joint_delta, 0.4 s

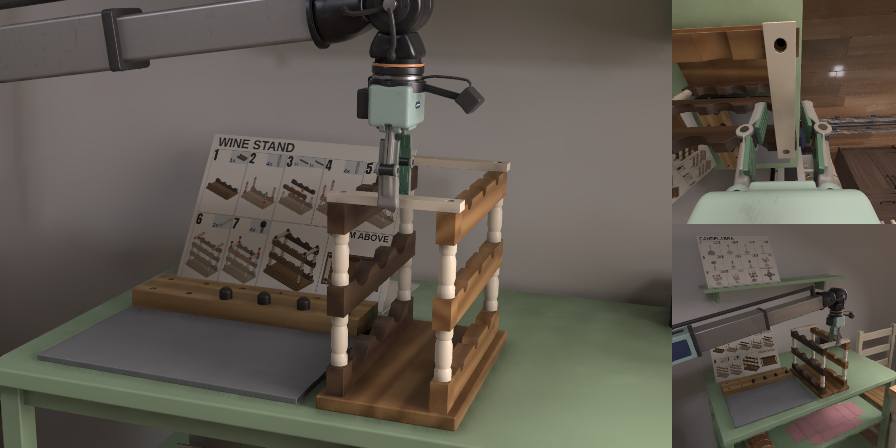R joints -1 98 248 247 0 -98 1, 996 19 1097, 0 0 -100, -1 -100 0, 40. Torso joints 706. Camera 1332 -1122 1336, -33 92 -23, 94 34 1

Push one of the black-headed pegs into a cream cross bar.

R483519492492500495505500
